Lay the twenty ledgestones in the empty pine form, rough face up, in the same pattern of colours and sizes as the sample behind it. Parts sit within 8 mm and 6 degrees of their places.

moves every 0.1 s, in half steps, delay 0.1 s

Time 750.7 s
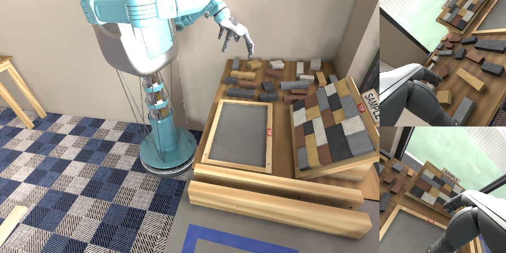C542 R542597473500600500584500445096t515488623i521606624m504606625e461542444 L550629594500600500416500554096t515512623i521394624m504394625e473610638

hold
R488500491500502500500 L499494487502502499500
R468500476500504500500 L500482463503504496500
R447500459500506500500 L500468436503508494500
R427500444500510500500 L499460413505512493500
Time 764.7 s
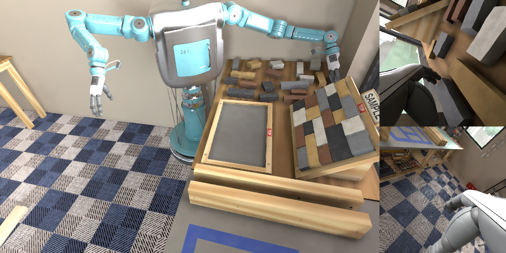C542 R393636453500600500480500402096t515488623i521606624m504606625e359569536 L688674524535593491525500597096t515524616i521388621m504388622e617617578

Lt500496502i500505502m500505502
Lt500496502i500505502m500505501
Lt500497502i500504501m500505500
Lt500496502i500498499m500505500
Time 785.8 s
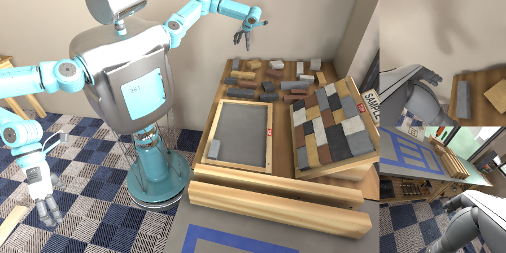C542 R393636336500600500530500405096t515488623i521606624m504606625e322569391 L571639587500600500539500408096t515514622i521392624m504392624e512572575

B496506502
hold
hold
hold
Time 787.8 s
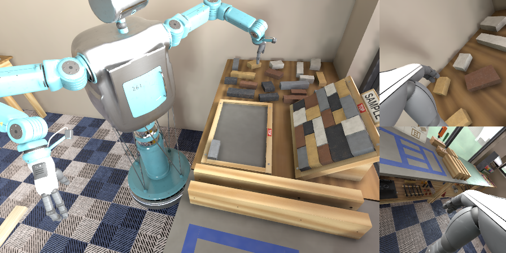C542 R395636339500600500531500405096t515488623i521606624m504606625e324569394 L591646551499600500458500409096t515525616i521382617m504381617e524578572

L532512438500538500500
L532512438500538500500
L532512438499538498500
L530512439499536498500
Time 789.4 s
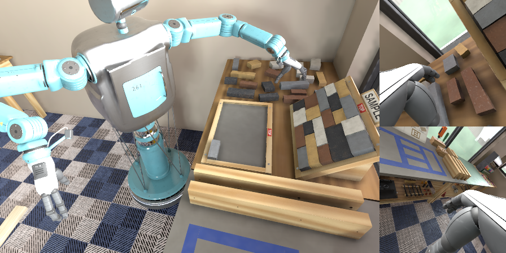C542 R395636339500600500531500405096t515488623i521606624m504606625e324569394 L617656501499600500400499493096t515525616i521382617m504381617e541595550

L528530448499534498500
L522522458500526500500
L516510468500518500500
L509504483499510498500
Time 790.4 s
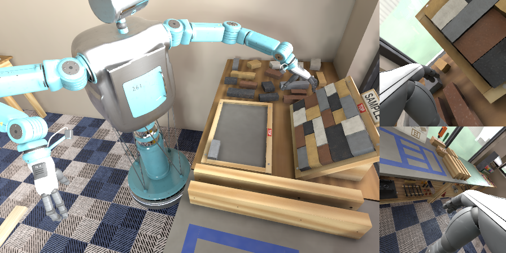C542 R395636339500600500531500405096t515488623i521606624m504606625e324569394 L624662488500600500402500522096t515525616i521382617m504381617e544601538

hold
hold
hold
hold
L499524498
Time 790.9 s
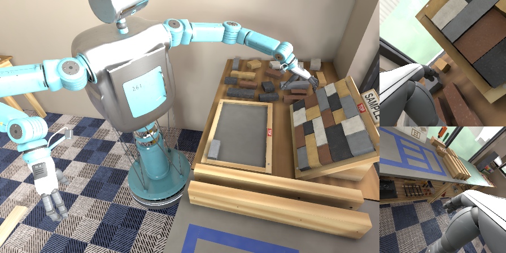C542 R395636339500600500531500405096t515488623i521606624m504606625e324569394 L624662488500600500402500521096t516527614i521379615m504378615e544601538

L498546497
L498548497
L499536498
L500526500
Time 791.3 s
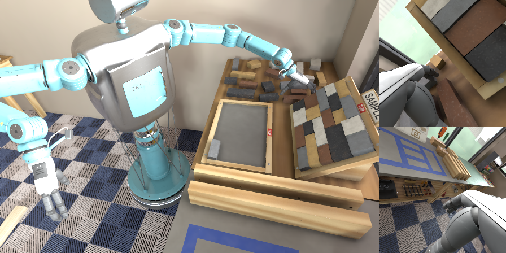C542 R395636339500600500531500405096t515488623i521606624m504606625e324569394 L624670487500600500402500521096t516527614i521379615m504378615e544603537

L500520500
L500512500
L500508500
hold
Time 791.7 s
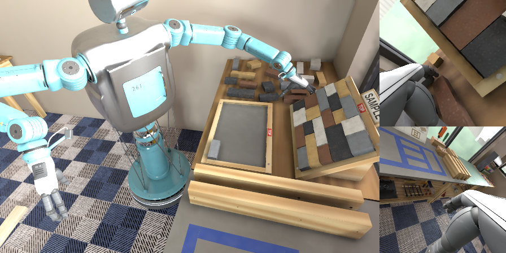C542 R395636339500600500531500405096t515488623i521606624m504606625e324569394 L624673487500600500402500521096t515528614i521379615m504378615e544605535

hold
hold
Lt500495503i500506504m500505504
hold
Li500506504m500505504
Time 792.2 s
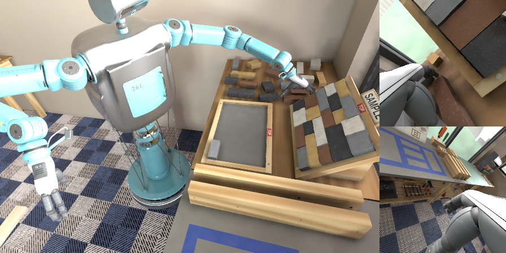C542 R394636339500600500531500405096t515488623i521606624m504606625e324569394 L624673487499600500402499521096t515528614i521380616m504379616e544605535

Lm500506503
Li500501500m500506503
L498500501500502500500t500498501m500501500
Lt500498502i500502501
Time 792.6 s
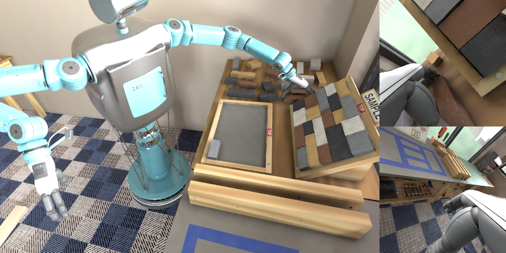C542 R395636339500600500531500405096t515488623i521606624m504606625e324569394 L624674487500600500402500521096t515523617i521384618m504385621e544606535

L500500500500500500500t500492503i500508504m500504501
Lt500482505i499515505m500509502
Lt501474507i499519506m500511503
hold
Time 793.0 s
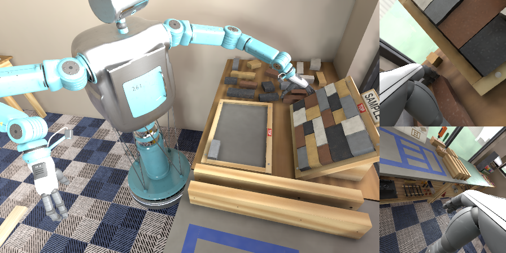C542 R395636339500600500531500405096t515488623i521606624m504606625e324569394 L624674487500600500402500522096t515521618i521386619m504387621e544605535

Lt501474507i500519506m501511503
Lm501510502
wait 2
L499478498
L497450499
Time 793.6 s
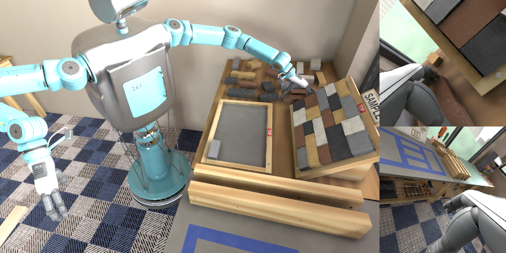C542 R395636339500600500531500405096t515488623i521606624m504606625e324569394 L624674488500600500402500522096t515521618i522388620m504388622e544605535

L484422500500506500500
L460412502498514501500
L430432502498526501500
L409460501498534501500
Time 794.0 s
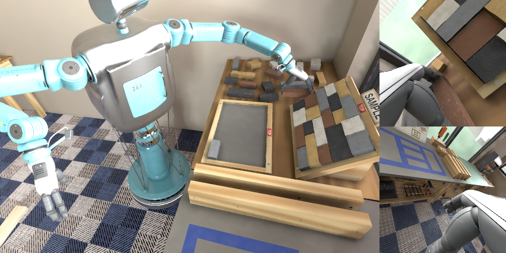C542 R395636339500600500531500405096t515488623i521606624m504606625e324569394 L620661487500600500404500526096t516521618i522388620m504388622e543600543

L398486498498538501500
L396494494497538502500
L397500489497538502500
L400500485498538501500
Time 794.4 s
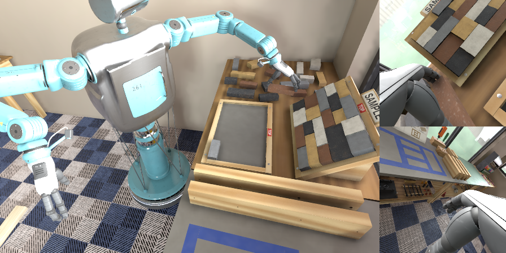C542 R395636339500600500531500405096t515488623i521606624m504606625e324569394 L600656487500600499413501550096t516521618i522388620m504388622e537592557

L404500480498540501500
L406498475497540502500
L408498471497538502500
L409500469498538501500
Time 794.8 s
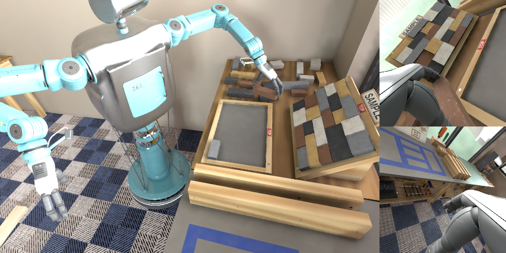C542 R395636339500600500531500405096t515488623i521606624m504606625e324569394 L580656483500600497431502572096t516521618i522388620m504388622e532586564

L412500462497538499500
L415498458496538500500t499473506i499517505
L417498455496538500500
L419498449497540499500
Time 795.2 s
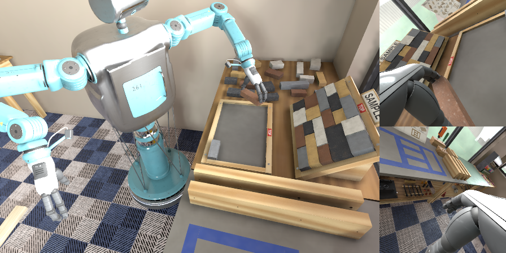C542 R395636339500600500531500405096t515488623i521606624m504606625e324569394 L562656476499600495453504588096t516521618i522387620m504388622e531585565

L421498446497538499500
L424498442497538499500
L426498438497538499500
L428500433497538499500e531536448
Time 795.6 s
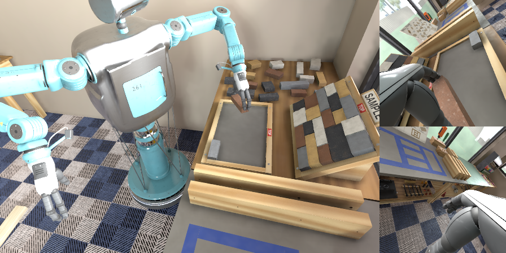C542 R395636339500600500531500405096t515488623i521606624m504606625e324569394 L547656466499600494476506597096t515520619i522387620m504387622e535590561

L430500429497538499500
L433500425496538497500
L437504425496536497500
L444504426496534497500
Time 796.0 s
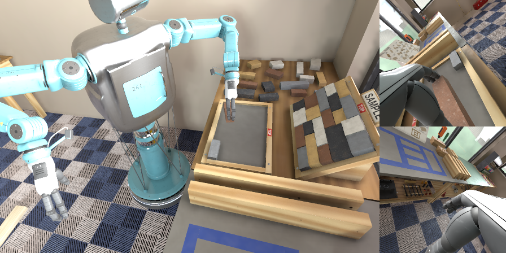C542 R395636339500600500531500405096t515488623i521606624m504606625e324569394 L530656450498600492507508599096t515520619i522387620m504387622e541598548

L456502438497526499500
L467500454497518499500
L483500478497510499500
hold
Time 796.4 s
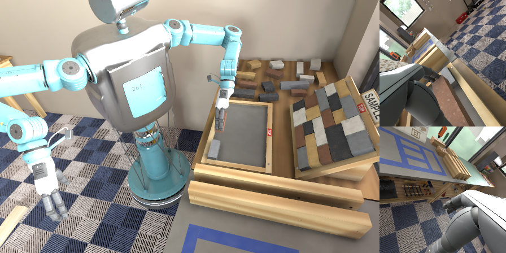C542 R395636339500600500531500405096t515488623i521606624m504606625e324569394 L521657437498600491527509596096t515520619i522387620m504387622e545606534

L500498500
hold
hold
L502512499501500502500
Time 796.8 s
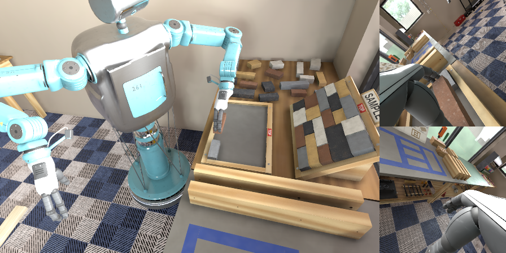C542 R395636339500600500531500405096t515488623i521606624m504606625e324569394 L520657436498600490528510595096t515520619i522387620m504387622e545606533

L502526499
L501534497501500502500
L499534498
L497532499
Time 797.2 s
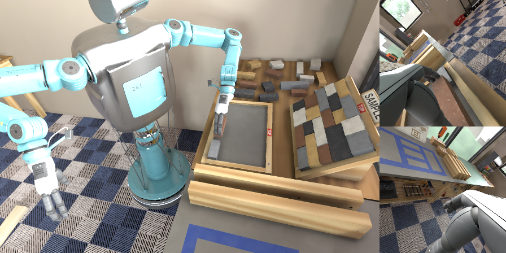C542 R395636339500600500531500405096t515488623i521606624m504606625e324569394 L520663435496600491528510595096t515520619i522387620m504387622e544608532

L497526499
L495518498
L493514499
L496508500t500475506i499519505m499511502
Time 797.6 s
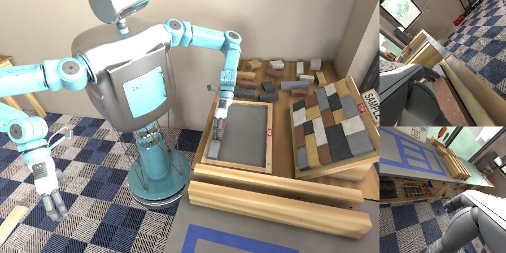C542 R395636339500600500531500405096t515488623i521606624m504606625e324569394 L519669435496600491528510595096t515520619i522387620m504387622e543611531

L498504501
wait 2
L500504500t499487504i500509503m500505501
L500502500500500500500t500499500i501500500m501500500
Lt500501499i500499499m500499499
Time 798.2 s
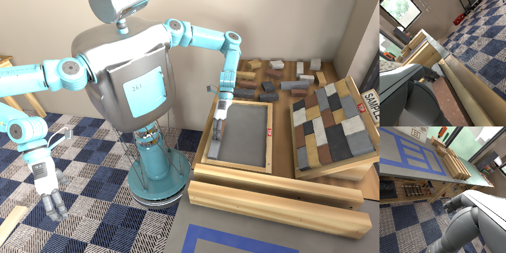C542 R395636339500600500531500405096t515488623i521606624m504606625e324569394 L519669435497600491528509595096t515521618i521386620m503387621e543612531

Lt500502499i500499499m500499499
Lt499502499i500499499m500498499
Lt501504497i500496497m500496497
Lt503505496i500495496m500494495
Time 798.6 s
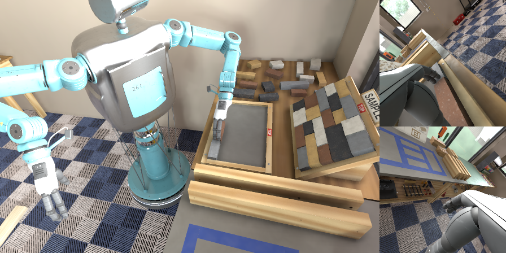C542 R395636339500600500531500405096t515488623i521606624m504606625e324569394 L519670435497600491528509595096t515523617i522384618m504384620e543612531

Lt500503497m500495496
hold
hold
L500502500
L499504498
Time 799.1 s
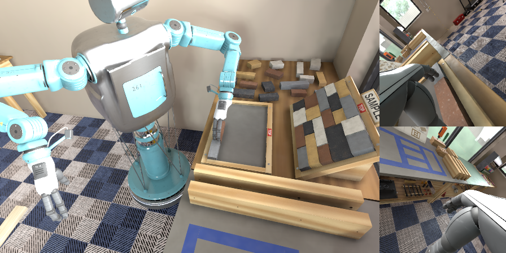C542 R395636339500600500531500405096t515488623i521606624m504606625e324569394 L519670435497600491528509595096t516525615i522380615m504379616e543612531

L498504497
L498502492
L498502492e502496492
hold
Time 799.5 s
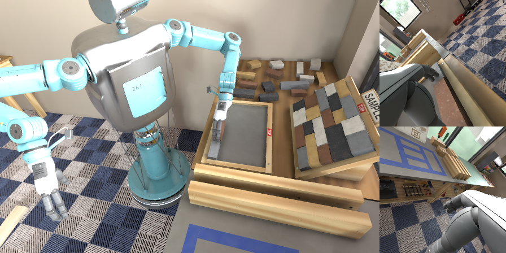C542 R395636339500600500531500405096t515488623i521606624m504606625e324569394 L518670434496600491528509595096t515525615i522380615m504379616e543612530

hold
L499500498t501501500
Lt502501500
hold
hold
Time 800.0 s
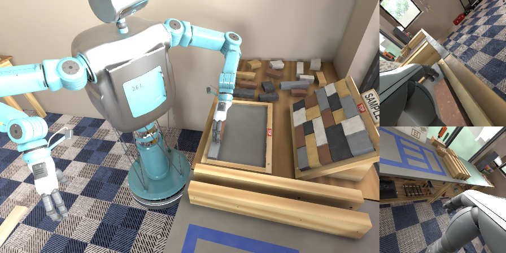C542 R395636339500600500531500405096t515488623i521606624m504606625e324569394 L518670434497600491528509595096t515528614i522380615m504379616e543612529

hold
hold
L499500498
hold
hold
Lt500499500
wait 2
L501476502i500503503m500505504
L505450509500498500500i500509507m500511508
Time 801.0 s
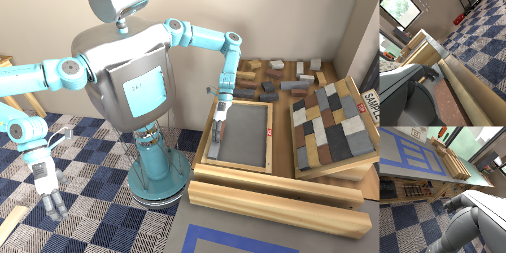C542 R395636339500600500531500405096t515488623i521606624m504606625e324569394 L518670433497600491528509595096t516526614i522380615m504379616e543612529

L519440533501486502500i500511507m500512508
L533446559502474503500i499513507m500513506
L541468578504466503500i499513505m500513503
L543488581504464503500i500512503m500512501
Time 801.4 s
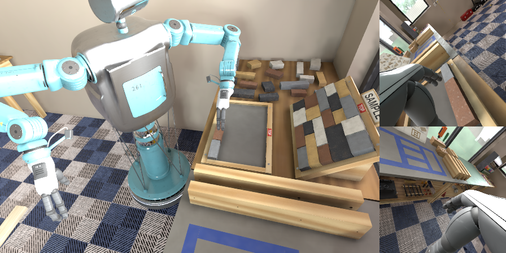C542 R395636339500600500531500405096t515488623i521606624m504606625e324569394 L523658442497600491516509598096t515526614i521393623m504394625e543605538

L545498580502462503500t500501500i500509501m500512500
L545500580502462503500i500510500m500511500
L542502579504462503500i500512500m500512500
L540500579504462503500t500499500i500503500m500499500
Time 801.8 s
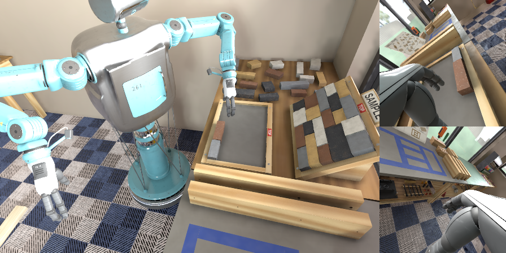C542 R395636339500600500531500405096t515488623i521606624m504606625e324569394 L532658459497600492488507599096t515528614i521408625m504409625e538595555

L540500576504460503500t500492504i500501501m500499500
L539500574501460502500t500501499i500502500m500503500
L537502573501462502500t500498502m500505500
L534500573504462503500t500495504m500505500
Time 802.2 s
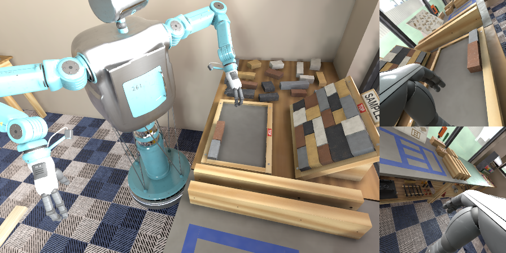C542 R395636339500600500531500405096t515488623i521606624m504606625e323569394 L541658475497600493460506592096t515525616i521412626m504413626e530584567

L535500570504462503500t500492505i500503500m500503500e461468533
L534500568504462503500t500493503
L533500566501462502500t500493504
L531500567503460501500t500490504
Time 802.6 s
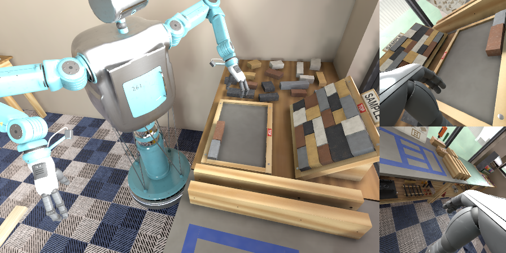C542 R395636339500600500531500405096t515488623i521606624m504606625e324569394 L548658490497600494437503577086t515517621i521416626m504416626e522576574

L530500566503460501500t500488503
L529500564504462503500t500488502
L528500562504462503500t500491501
L527502560503462501500t500489500
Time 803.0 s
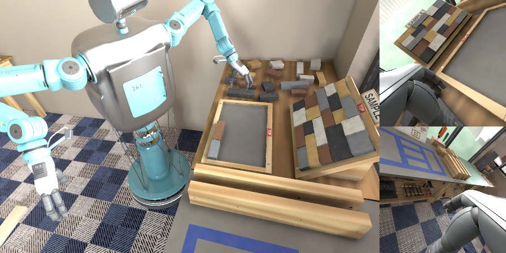C542 R395636339500600500531500405096t515488623i521606624m504606625e323569394 L553658502497600494419501559073t515504624i521416626m504416626e515572578

L526500559503462501500t500489500
L523500558501460502500t500493500
L522500556501460502500t500492500i500508499m500504499
L521500554503462501500t500500499i500501500m500500499
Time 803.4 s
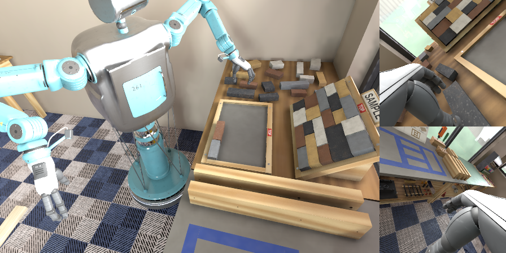C542 R395636339500600500531500405096t515488623i521606624m504606625e323569394 L559658516497600495405499531061t515492625i521416626m504417626e510570581

L519500554503462501500t500497500i500502500m500501500
L519500554503462501500t500500499i500496500m500498500
L518500552503462501500
L516500548503462501500t500501500m500499500
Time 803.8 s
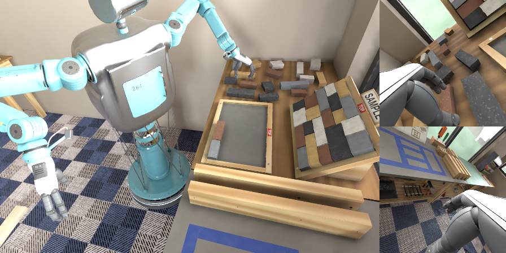C542 R395636339500600500531500405096t515488623i521606624m504606625e324569394 L563658527498600496400498503057t516489624i521418625m504417625e507569582

L515500547503460501500e496510505
L515500547503460501500
L514500545503462501500
L511500544503462501500
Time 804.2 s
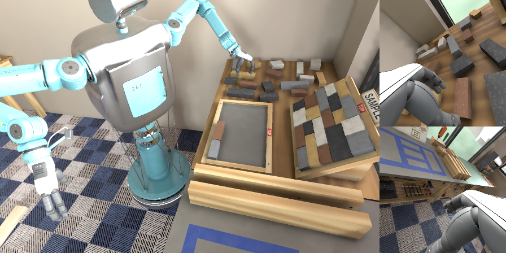C542 R395636339500600500531500405096t515488623i521606624m504606625e324569394 L567658538498600497403498474059t515490624i521417625m504417625e506571583

L510500542502462499500
L509500541502462499500
L508500539501462502500
L507500537503462501500
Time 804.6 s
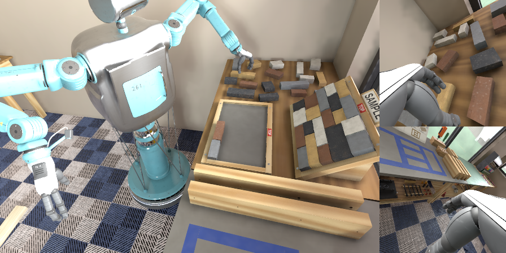C542 R395636339500600500531500405096t515488623i521606624m504606625e324569394 L569658546499600497414498449059t515490624i521417625m504417625e506571583

L504500536503462501500
L504500536502460499500
L503504535502460499500
L502508533503462501500
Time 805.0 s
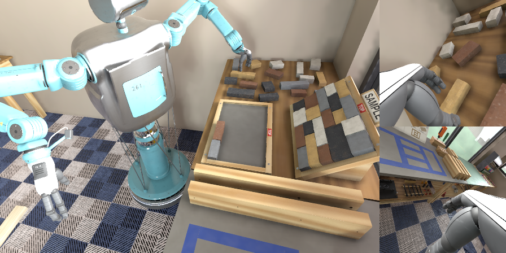C542 R395636339500600500531500405096t515488623i521606624m504606625e324569394 L570658554500600498432499427059t515490624i521416625m504417625e508572582

L499512531503464501500
L500512528502466499500
L498510522500472500500
L499506514500480500500
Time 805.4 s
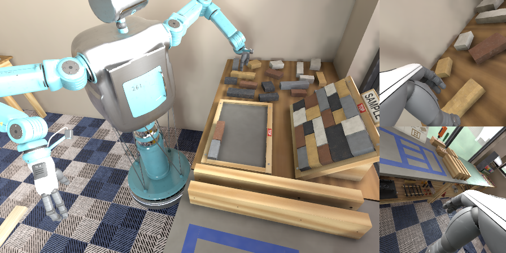C542 R395636339500600500531500405096t515488623i521606624m504606625e324569394 L570660560500600499453499412059t515490624i521416625m504417625e511574581

Le501510502
L499500503502496499500
L500500500
hold
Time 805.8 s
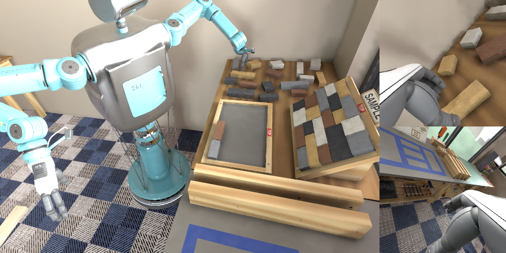C542 R395636339500600500531500405096t515488623i521606624m504606625e323568394 L570661562500600500460500408059t515490624i521416625m504417625e512576581

hold
L500524500t500494500i500505500m500505500
L502546499501500502500
L503548501i500505500m500505500
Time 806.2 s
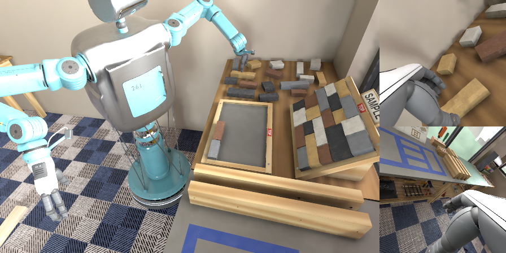C542 R394636339500600500531500405096t515488623i521606624m504606625e324568394 L569664562500600500460500409054t516488624i521419625m504419625e513576580

L502536499t500496500i500505500m500505500
L498524501t500496500i500505500m500505500
L500518500i500505500m500505500
L500514500t499496500i500505500m500505500
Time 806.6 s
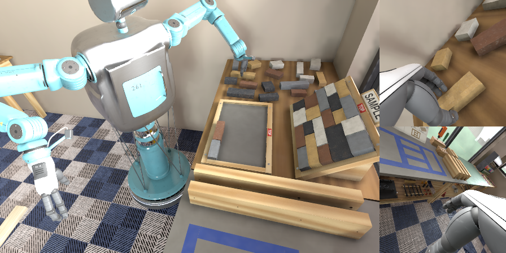C542 R395636339500600500531500405096t515488623i521606624m504606625e324568394 L570671562500600500460500408042t516482624i521425625m504425625e517578578

L500508500t499496500i500505500m500505500
Lt500496500i500499500m500499500
Lt500496500
Lt500495500
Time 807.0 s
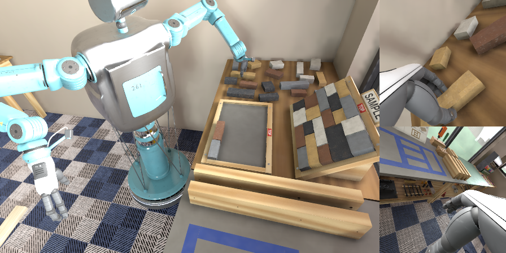C542 R395636339500600500531500405096t515488623i521606624m504606625e324568394 L570673562500600500460500409036t515478624i521428625m504428625e518579577

Lt500495500
Lt500495499i500504500m500502500
Lt501485496i500511498m500506499
Lt502476492i500517496m500510498
Lt503473491i500518495m500509497
Lt503472490i499519495m501510497
hold
